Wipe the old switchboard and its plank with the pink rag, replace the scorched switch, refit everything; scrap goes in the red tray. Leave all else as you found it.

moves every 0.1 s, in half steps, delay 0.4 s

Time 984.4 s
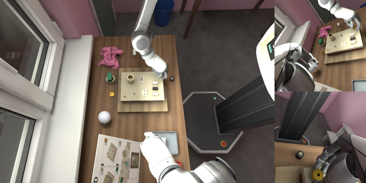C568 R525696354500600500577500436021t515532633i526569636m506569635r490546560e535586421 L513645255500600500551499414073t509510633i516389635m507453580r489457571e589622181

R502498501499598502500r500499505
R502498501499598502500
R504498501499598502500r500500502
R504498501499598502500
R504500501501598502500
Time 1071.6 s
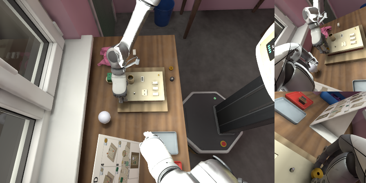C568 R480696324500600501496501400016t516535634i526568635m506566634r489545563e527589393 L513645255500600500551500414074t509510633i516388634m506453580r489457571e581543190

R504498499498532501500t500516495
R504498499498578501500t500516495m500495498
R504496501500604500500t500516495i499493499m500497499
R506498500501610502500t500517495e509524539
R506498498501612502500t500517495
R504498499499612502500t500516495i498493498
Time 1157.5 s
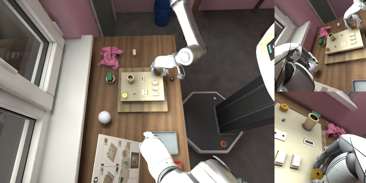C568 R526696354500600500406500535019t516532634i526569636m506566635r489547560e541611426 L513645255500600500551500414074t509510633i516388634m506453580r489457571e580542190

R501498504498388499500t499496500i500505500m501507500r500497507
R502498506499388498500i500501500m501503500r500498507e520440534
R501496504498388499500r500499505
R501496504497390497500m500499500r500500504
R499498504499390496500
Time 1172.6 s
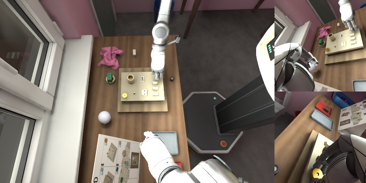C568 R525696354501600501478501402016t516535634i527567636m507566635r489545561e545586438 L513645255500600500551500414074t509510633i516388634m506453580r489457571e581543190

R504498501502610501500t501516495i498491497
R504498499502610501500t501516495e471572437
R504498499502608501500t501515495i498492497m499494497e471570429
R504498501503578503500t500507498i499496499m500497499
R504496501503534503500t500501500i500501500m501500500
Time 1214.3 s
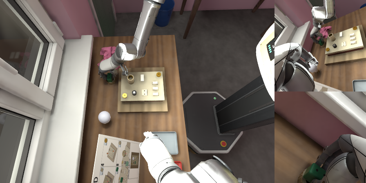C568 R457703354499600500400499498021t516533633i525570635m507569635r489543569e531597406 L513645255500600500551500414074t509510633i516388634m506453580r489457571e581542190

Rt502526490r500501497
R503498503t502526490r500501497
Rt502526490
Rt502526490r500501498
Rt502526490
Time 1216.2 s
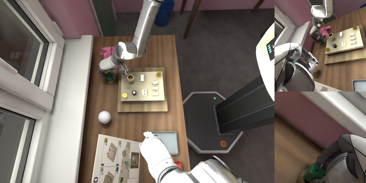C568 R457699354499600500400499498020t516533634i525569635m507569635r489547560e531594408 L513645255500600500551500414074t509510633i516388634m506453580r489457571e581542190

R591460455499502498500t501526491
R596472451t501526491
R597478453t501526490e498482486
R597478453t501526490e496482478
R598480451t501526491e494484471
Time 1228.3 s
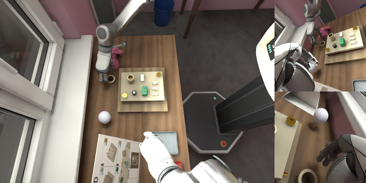C568 R457698355500600500467500406061t512512634i526590635m507590635r489544571e531601405 L513645255500600500551500414074t509510633i516388634m506453580r489457571e581542190

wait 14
R504534501
R504566499e513588471
R504568499e516594468
R502546501e515568473
R504522501
hold
hold
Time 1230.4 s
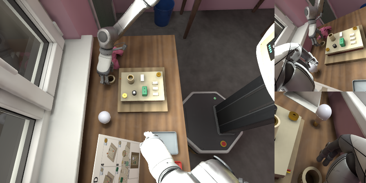C568 R457705354500600500467500406061t512512634i526590635m507590635r489544571e532609403 L513645255500600500551500414074t509510633i516388634m506453580r489457571e581542190

Rt500503500i500498500m500499500
Rt501507500i500495500m500495500
R505500503t502510500i500491500m500492500
Rt502511500i500489500m500489500
Rt502510500i500489500m500489500
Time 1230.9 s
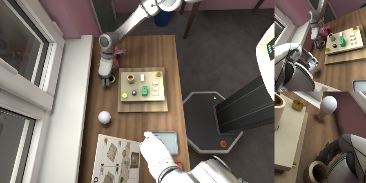C568 R457712354500600500467500406061t512512634i526590635m507590635r489544571e533617400 L513645255500600500551500414074t509510633i516388634m506453580r489457571e581542190

Rt500499500i500499500m500499500
Rt500507499i499498499m500499499r500500499
Rt501515497i499495499m500497498r500500497
Rt502520496i499492498m500494498
Rt501518497m500493498r500500497
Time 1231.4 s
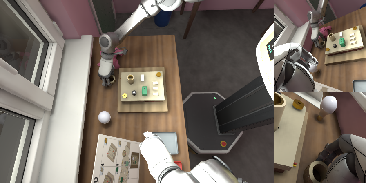C568 R457712354500600500467500406045t513520634i526581636m507581636r489544571e534617400 L513645255500600500551500414074t509510633i516388634m506453580r489457571e581542190

Rt501518497i499488498m500490498r500500497
Rt501518497r500500497
R502496501t501518497r500500497
Rt501519496i498490499m500492498r500501497
Rt502520496r500501497
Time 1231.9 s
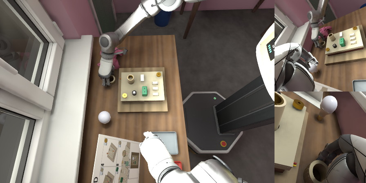C568 R457712354500600500467500406044t514522634i526582635m507581635r489544568e534617400 L513645255500600500551500414074t509510633i516388634m506453580r489457571e581542190

Rt502520496r500501497
Rt502519496i499490498r500501497
R507496502t501519496
Rt501519496r500501499
Rt502520496r500501499
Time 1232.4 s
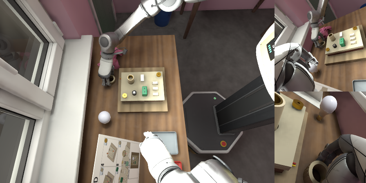C568 R457712354500600500467500406044t514521634i526581636m507580635r489544564e534617400 L513645255500600500551500414074t509510633i516388634m506453580r489457571e581542190

Rt502520496
Rt502519496
Rt502519496
Rt502519496
Rt502519496
Rt502519496
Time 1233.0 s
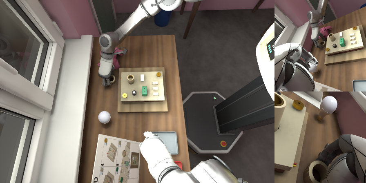C568 R457712354500600500467500406043t514521634i526581636m507580635r489546560e534616401 L513645255500600500551500414074t509510633i516388634m506453580r489457571e581542190

Rt502519496
R504478501500498500500t502519496
R504436501500492500500t502519496
R509402502500486500500t502519496
R515392500500482500500t502519496m499492498
R530404495500468500500t502520496
R552426487499448498500t502520496
R572446481499432498500t502519496
R582460480499426498500t502519496
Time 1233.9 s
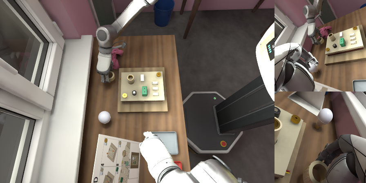C568 R458697354499600500474500403043t514521634i526581636m507580635r489546560e532605405 L513645255500600500551500414074t509510633i516388634m506453580r489457571e581542190

R583466478501426496500t502519496
R579470479501426496500t502519496
R568486482501430496500t502519496
R554514486501442498500t501519496
R538526493501460498500t501519496
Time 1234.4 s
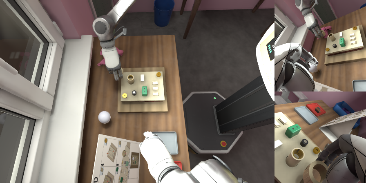C568 R474681350498600500528501404043t514521634i526581636m506580635r489546560e531589408 L513645255500600500551500414074t509510633i516388634m506453580r489457571e581542190

R518516499t501519496
R506502500499496498500t501519496
Rt501519496
Rt501519496
R502498501t501519496
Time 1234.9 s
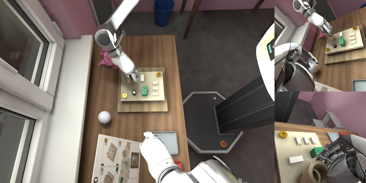C568 R488682346499600500571501429043t514521634i526581636m506580635r489546560e529587401 L513645255500600500551500414074t509510633i516388634m506453580r489457571e581542190

Rt501519496
Rt501519496
Rt501519496e501524504
Rt501519496e504542513
Rt501519496e507552517
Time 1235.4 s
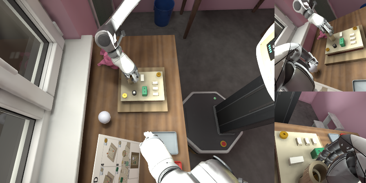C568 R488682346500600500571500430043t514521634i526581636m506580635r489546560e529588401 L513645255500600500551500414074t509510633i516388634m506453580r489457571e581542190

Rt501519496e508556514
Rt501519496e509556510
Rt501519496e507554504
Rt501519496e508552500
Rt501519496e510552497
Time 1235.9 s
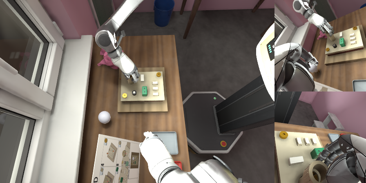C568 R488682346499600500571500430043t514521634i526581636m506580635r489546560e530594404 L513645255500600500551500414074t509510633i516388634m506453580r489457571e581542190

Rt501519496e511552495
Rt501519496e509552489
Rt501519496e511548488
Rt501519496e510546485
Rt501519496
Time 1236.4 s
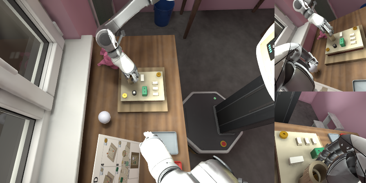C568 R488682346500600500571500430043t514521634i526581636m506580635r489546560e533607408 L513645255500600500551500414074t509510633i516388634m506453580r489457571e581542190

Rt501519496e502516487
R502498501t501519496
Rt500519496
Rt500519496m501492498
Rt500519496
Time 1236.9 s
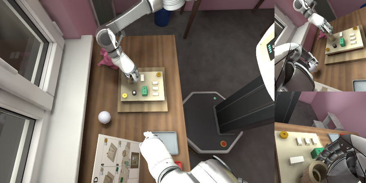C568 R487682346500600500571500430043t514521634i526581636m506580635r489546560e536619407 L513645255500600500551500414074t509510633i516388634m506453580r489457571e581542190

Rt500519496
Rt500519496
Rt500519496
Rt500519496
Rt500519496
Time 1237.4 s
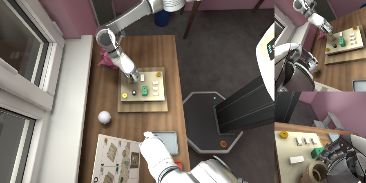C568 R488682346500600500571500430043t514521634i526581635m507580635r489546560e536619407 L513645255500600500551500414074t509510633i516388634m506453580r489457571e581542190

Rt500519496
Rt501520496
Rt501520496
Rt501519496
Rt501519496m499492498
Rt501519496
Rt501519496
Rt501519496
Rt501519496
Rt501519496
Rt501519496
Rt501519496
Rt501519496
Rt501519496
Rt501519496
Rt501519496
Rt500519496
Rt500519496
Rt500519496
Rt500520496
Rt500520496
Rt500519496
Rt500519496
Rt500519496
Rt500519496
Rt500520496
Rt500520496
Rt500519496
Rt500519496
Rt500519496
Rt500520496
Rt500520496
Rt500519496
Rt500519496
Rt500519496
Rt500520496
Rt500520496
Rt500519496
Rt500519496
Rt500519496
R502502499500498500500t500520496
R499504498502498499500t500520496
R499506498t500520496
R502508499t500519496
R504510501t500519496
R503508503t500519496
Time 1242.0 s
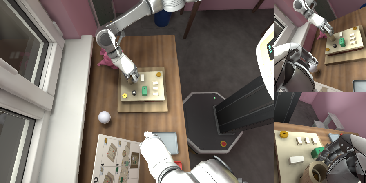C568 R487683346500600500572500430043t514521634i526581635m507580635r489546560e536620406 L513645255500600500551500414074t509510633i516388634m506453580r489457571e581542190

R503508503t500520496
R502508501t500520496
R502508501t500520496
R502508501t500519496
R502508501t500519496
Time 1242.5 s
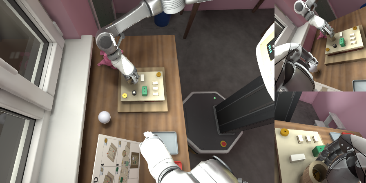C568 R487686345500600501572501430043t514521634i526581635m507580635r489546560e536620404 L513645255500600500551500414074t509510633i516388634m506453580r489457571e581542190

R502508501t500519496
R503508503t500520496
R503508503t500520496
R502508501t500520496
R504510501t500519496
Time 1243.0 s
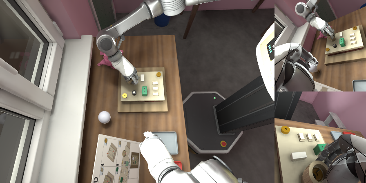C568 R487688345500600501572501430043t514521634i526581635m507580635r489546560e536622403 L513645255500600500551500414074t509510633i516388634m506453580r489457571e581542190

R504510501t500519496
R502508501t500520496
R502508501t500520496
R505508503t500520496
R503508503t500519496
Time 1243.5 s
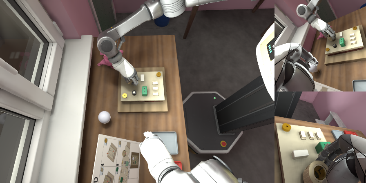C568 R487691345500600501572501430043t514521634i526581635m507580635r489546560e536623402 L513645255500600500551500414074t509510633i516388634m506453580r489457571e581542190

R503506503t500519496
R502502501t500520496
Rt500520496
Rt500520496
Rt500520496m501492498
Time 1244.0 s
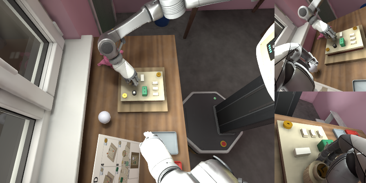C568 R487694345500600501572501430043t514521634i526581636m507580635r489546560e537624401 L513645255500600500551500414074t509510633i516388634m506453580r489457571e581542190

Rt499519496
Rt499519496m500492498
Rt499519496
Rt500520496
Rt500520496
Rt500520496e494490493
Rt500519496e488476495
Rt500520496e486468496
Rt500520496e486466494
Rt500520496e487466491
Rt500520496e486464489
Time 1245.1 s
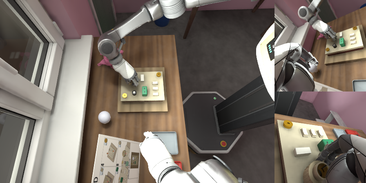C568 R487694345500600501572501430043t514521634i526581635m507580635r489546560e536623401 L513645255500600500551500414074t509510633i516388634m506453580r489457571e581542190

Rt500520496e486464487
Rt500519496e487466485
Rt500519496e489468482
Rt500519496e490466480
Rt500519496e489466476
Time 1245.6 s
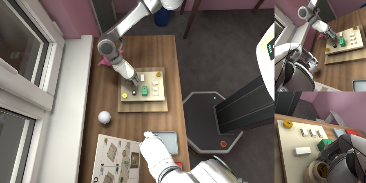C568 R487694345500600501572501430043t514521634i526581635m507580635r489546560e533613401 L513645255500600500551500414074t509510633i516388634m506453580r489457571e580542190

Rt500520496e490468474
Rt500519496e489470468
R502498501500506500500t500520496e493472475
R502500501498542501500t500519496e500472523
R503500503499584502500t500520496
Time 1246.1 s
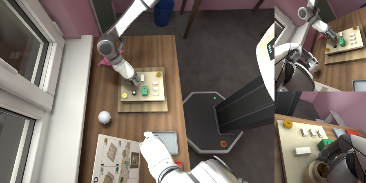C568 R487694345500600501572501430043t514521634i526581635m507580635r489546560e530602398 L513645255500600500551500414074t509510633i516388634m506453580r489457571e581542190

R504498505499604502500t500520496
R503500503498610501500t500520496
R502500501498612501500t500520496
R502498501499612502500t500519496
R502498501499610502500t500519496
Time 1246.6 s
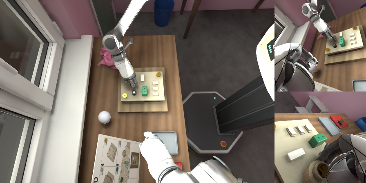C568 R487694345500600501537501407043t514521634i526581635m507580635r489546560e529591403 L513645255500600500551500414074t509510633i516388634m506453580r489457571e580542190

R502498501499610502500t500520496
R504500501499610502500t500520496
R502498499499610502500t500520496
R502498499499610502500t500520496e485538463
R502500499501612502500t500519496
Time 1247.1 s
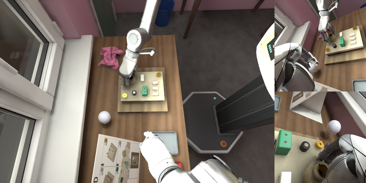C568 R487695346501600501439501421043t514521634i526581635m507580635r489546560e535586422 L513645255500600500551500414074t509510633i516388634m506453580r489457571e581542190

R501498498502610501500t500520496e474536426
R501498498502610501500t500520496e477538419
R501498498503612503500t500520496e479540412
R501498498502606501500t500516497i498492499m500494499
R501498498502570501500t500506499i499497499m500498499
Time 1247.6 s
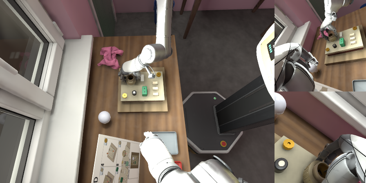C568 R488695346501600499401501512043t514521634i526581635m507580635r489546560e534595418 L513645255500600500551500414074t509510633i516388634m506453580r489457571e580542190

R499498498501530502500t500499500i500501500m500501500
R500496500
R500494500500498500500t500499500i500501500
R499494498500462500500i500501500m500501500e501480516
R500496500500418500500t500498500i500503500m500503500
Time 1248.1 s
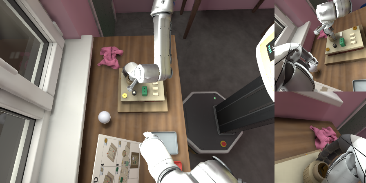C568 R488695346501600500441500581045t514520634i526581635m507581635r489546560e530604400 L513645255500600500551500414074t509510633i516388634m506453580r489457571e581542190

R503496503498394501500t499494500i500506500m500507500r500499503e512460569
R503498503498388501500t499493500m500507500r500499506
R503498503498388501500t499496500m500505500r500499507e525470578
R501498504496388499500m500501500r500499506e524466568
R501496504496388499500r500499505
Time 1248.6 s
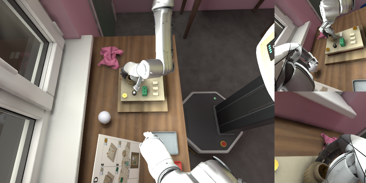C568 R488694345501600501410500544052t513517634i526585635m507585635r489546560e531598408 L513645255500600500551500414074t509510633i516388634m506453580r489457571e581542190

R503496503498388499500r500499504
R503496503498390499500
R501496502496390499500
R499498502496388499500
R499498502498388499500e475504443
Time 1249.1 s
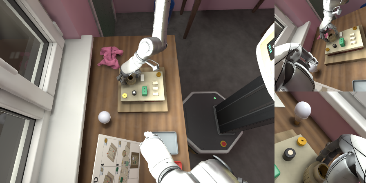C568 R488694346500600502411501454060t512512634i526589635m507589635r489544569e536591422 L513645255500600500551500414074t509510633i516388634m506453580r489457571e580542190

R500498500499390496500
R500498500499390498500t500501500i500498500m500498500e473546420
R500496500499388498500t501505500i500495500m500495500e480568416
R503500503501394498500t501508500i500492500m500492500e484580409
R503500503503432497500t502510500i500490500m500490500
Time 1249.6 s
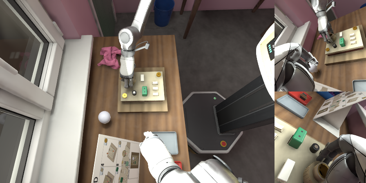C568 R487695346499600500495500400060t512512634i526589635m507589635r489544571e534586418 L513645255500600500551500414074t509510633i516388634m506453580r489457571e581542190

R504498501503474497500t502511500i500489500m500489500
Rt500503500i499499500m500499500
Rt500506499i499497499m500497498r500500499
Rt501514497i499495498m500495497r500500497
Rt501518496i499490498m500491497
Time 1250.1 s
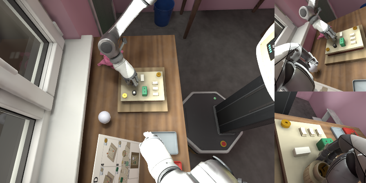C568 R487695345500600500570500428046t514520634i526582636m507581636r489544571e529599399 L513645255500600500551500414074t509510633i516388634m506453580r489457571e580542190

Rt501517496r500500497
Rt501518496i499488498m500489497r500500497
R503498503498514501500t501518496r500500497
R503498503498554501500t501518496r500500497
R504498505500592500500t501518497m499490498r500501497
R504498505500608500500t501519496i498490499r500501497
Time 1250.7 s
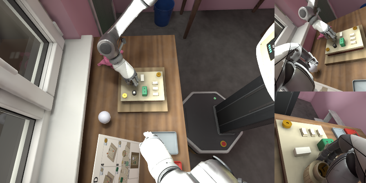C568 R487695345500600501570500429044t514521634i526582635m507581635r489544568e529599397 L513645255500600500551500414074t509510633i516388634m506453580r489457571e580542190

R504498505498610501500t501519496r500501497
R504498505499610502500t501519496
R505498503499612502500t501519496r500501498
R504498501499612502500t501518496
R504498501498610501500t501519496r500501499
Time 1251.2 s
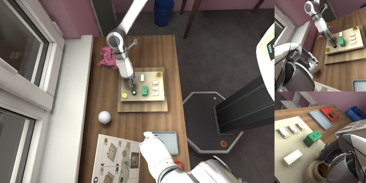C568 R487695346501600501520501402043t514521634i526581635m507580635r489545563e532594413 L513645255500600500551500414074t509510633i516388634m506453580r489457571e580542190

R504498499500610500500t501519496
R502498499501610502500t501519496e479506458
R504498501502610501500t501519496
R504498501502610501500t501520496m500493498
R504498501504612501500t501520496e475530420
